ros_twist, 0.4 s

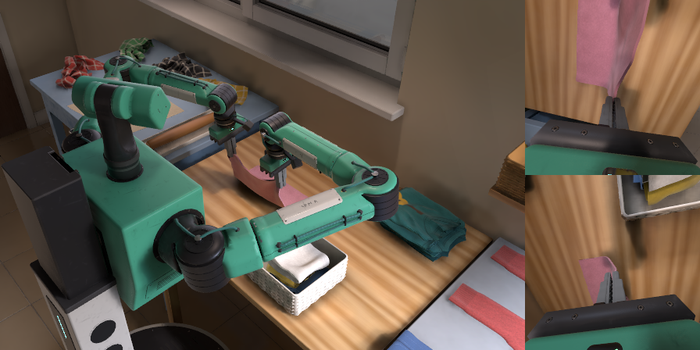R 516 -35 143, 12 0 -99, -99 0 -12, 3. L 511 185 144, 12 0 -99, -99 1 -12, 3. Base. Camera -336 -861 1114, 54 57 -62, 73 -69 0

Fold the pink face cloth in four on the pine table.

right_twist: {linear: {x: -0.121, y: 0.000, z: -0.060}, angular: {x: -0.01, y: 0.02, z: 0.00}}
right_gripper: {position: 0.000}
left_twist: {linear: {x: -0.120, y: 0.002, z: -0.062}, angular: {x: 0.02, y: 0.02, z: 0.01}}
left_gripper: {position: 0.000}
cmd_vel: {linear: {x: 0.000, y: 0.000}, angular: {z: 0.000}}
